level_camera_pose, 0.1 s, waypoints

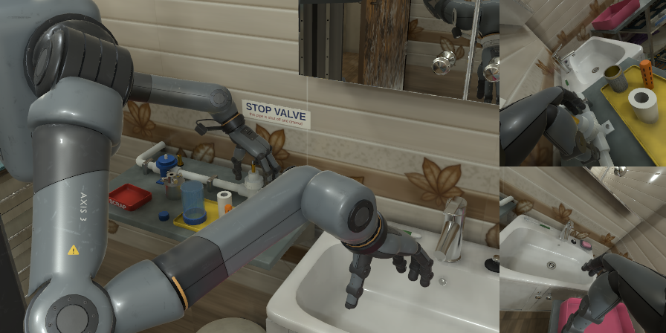R 173 604 716, 0 100 1, 82 0 57, 96, tips 17 -13 122, 29 106 123, 6 107 125, -18 107 121. L -23 753 1319, 0 100 1, -88 0 47, 73, tips 17 -2 124, 28 -91 125, 6 -91 125, -13 -41 67. Base. Camera 819, -2 48 88, 100 5 0
R543651429500600501582500557096t500500500i500500500m500500500r500500500 L494688580500600501412500547073t500500500i500500500m500500500r500500500 B500500500

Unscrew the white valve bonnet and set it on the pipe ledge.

R543651429500600500582500557096 Lt499501500
